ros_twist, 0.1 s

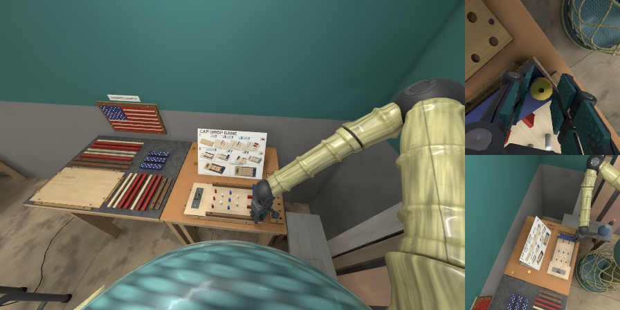R 461 -62 930, 0 1 -100, -62 78 0, 34. Base. Camera 130 12 1685, 69 11 -72, 16 -99 0

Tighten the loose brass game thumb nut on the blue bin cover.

twist: {linear: {x: 0.008, y: -0.004, z: -0.001}, angular: {x: 0.01, y: 0.00, z: 1.52}}
gripper: {position: 0.034}
cmd_vel: {linear: {x: 0.000, y: 0.000}, angular: {z: 0.00}}
